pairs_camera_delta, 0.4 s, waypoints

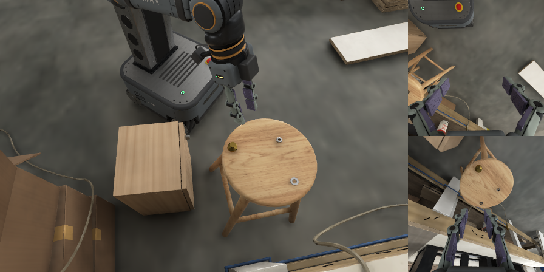R 91 -59 531, 32 64 70, 63 -69 34, 36. L 302 -511 779, 3 46 89, 57 -74 36, 106. Camera 1141, -3 -46 -89

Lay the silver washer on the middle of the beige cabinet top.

R: position x=+149 y=+69 z=-57 rotation rx=-9.5 ry=+11.2 rz=-2.3 | L: position x=+0 y=+0 z=+0 rotation rx=-0.1 ry=+0.0 rz=+0.0
